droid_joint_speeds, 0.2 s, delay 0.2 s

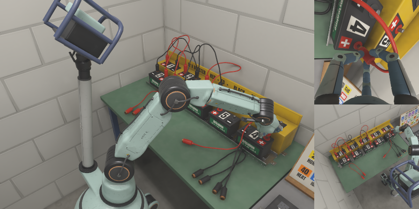R joints 33 22 82 42 44 -54, 595 -263 160, 58 8 -81, 82 -5 57, 19, tips 0 -15 145, 16 7 146, -17 10 146. Torso joints 126. Base. Camera -265 -626 949, 45 65 -61, 80 -60 -5

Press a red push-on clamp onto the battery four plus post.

[0.00, 0.01, 0.01, 0.01, -0.02, -0.02, 0.97, 0.000, 0.000, 0.000, 0.000, 0.000, 0.000, 0.000, 0.000, 0.000, 0.000, 0.000, 0.000, 0.00]
